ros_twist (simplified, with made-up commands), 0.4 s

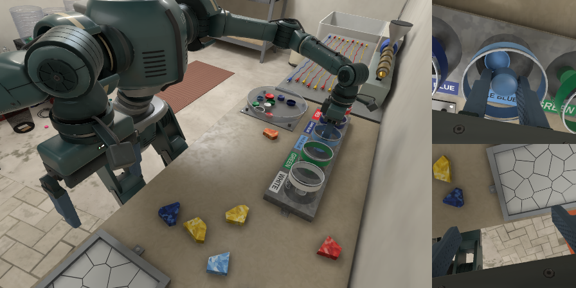R 305 -373 256, 0 0 -100, 1 -100 0, 110. L 552 264 90, -1 -1 -100, 1 -100 1, 30. Base. Camera 571 -520 585, -37 68 -64, 85 53 7

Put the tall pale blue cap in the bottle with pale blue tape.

right_twist: {linear: {x: 0.000, y: 0.000, z: 0.000}, angular: {x: 0.00, y: 0.00, z: 0.00}}
right_gripper: {position: 0.110}
left_twist: {linear: {x: 0.001, y: 0.000, z: -0.059}, angular: {x: 0.00, y: 0.00, z: 0.00}}
left_gripper: {position: 0.045}
cmd_vel: {linear: {x: 0.000, y: 0.000}, angular: {z: 0.000}}
